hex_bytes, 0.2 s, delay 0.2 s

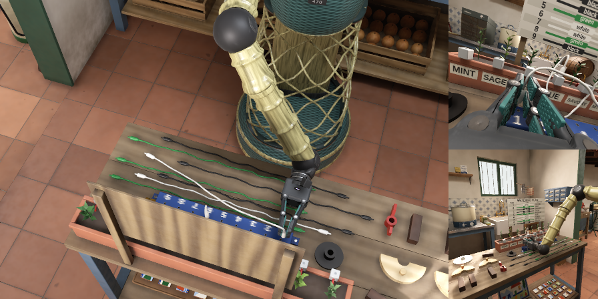R 172 1422 603, -32 4 -95, -95 0 33, 11. Base. Camera 2308, 0 85 52, 100 0 0

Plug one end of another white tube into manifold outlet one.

800800800800800800FFF800800800
